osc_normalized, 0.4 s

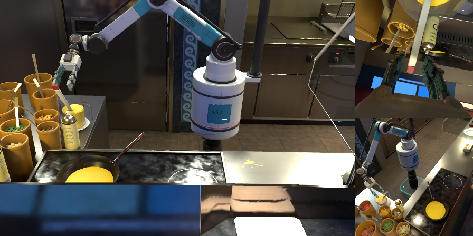R 287 -772 208, 86 -11 -50, 13 99 0, 54. Camera 1717 -261 862, -87 2 -50, 0 100 3

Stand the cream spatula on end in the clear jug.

[-0.383, 0.049, 0.220, 0.000, 0.000, 0.000, 0.10]
